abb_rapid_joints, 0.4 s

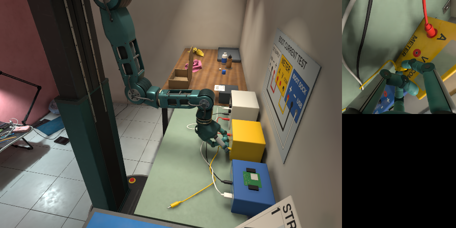R joints 1 3 93 0 -96 -4, 492 -4 39, 64 3 -77, 76 3 64, 24, tips 0 29 104, 13 8 149, -14 8 149. Torso joints 773. Base. Camera 447 -690 629, -22 81 -54, 97 25 -2
MoveAbsJ [1.4,3.1,93.0,-0.1,-96.0,-3.8], vmax, fine, tool0;
g_MoveTo 23.7;
Set_thumb [0.0,28.8,103.9];
Set_index [13.4,7.7,149.2];
Set_middle [-14.0,8.1,148.8];
Set_torso [772.5];
Set_base [0.0,0.0,0.0];

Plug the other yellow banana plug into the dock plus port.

MoveAbsJ [1.5,3.0,93.2,-0.1,-96.1,-3.8], vmax, fine, tool0;
g_MoveTo 39.2;
Set_thumb [0.0,29.8,105.9];
Set_index [22.6,13.2,151.5];
Set_middle [-23.5,13.7,151.3];
